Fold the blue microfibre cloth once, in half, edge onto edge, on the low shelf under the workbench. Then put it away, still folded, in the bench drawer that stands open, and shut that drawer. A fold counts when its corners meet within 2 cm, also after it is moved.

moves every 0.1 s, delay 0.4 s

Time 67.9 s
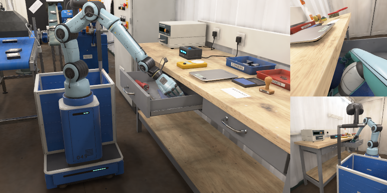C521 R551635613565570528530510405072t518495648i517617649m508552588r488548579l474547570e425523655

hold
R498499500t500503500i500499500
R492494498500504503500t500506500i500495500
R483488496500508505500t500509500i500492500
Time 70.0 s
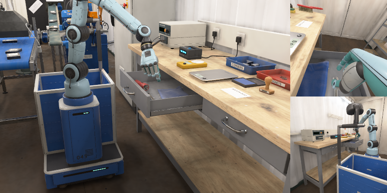C521 R515606605531595505493508401020t518529648i518581649m508552588r488548578l474547570e407495663

R481488500
R491494500
R497498500500500502500
hold
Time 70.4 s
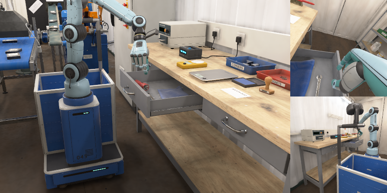C521 R498596604516599502486505401020t518529648i518582650m508552589r488548579l474547570e396494666

R500500500
hold
hold
R500500497500500499500
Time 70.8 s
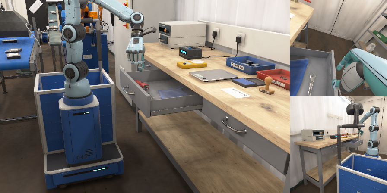C521 R493593604512599501484503401021t518529648i518582650m508552589r488548579l474547570e393494667

R501501493500499498500
R503503487499498497500
R504505481498496497500
R505506475497495496500
R506507469496494494500
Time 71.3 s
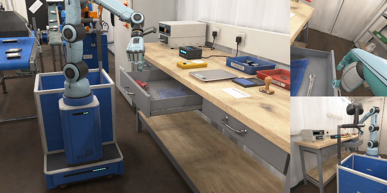C521 R494593603511599502485503401021t518529648i518582650m508552589r488548579l474547571e393494667

R506508464496492493500
R505509460496491492500
R503509458495489491500
R501510457495488490500
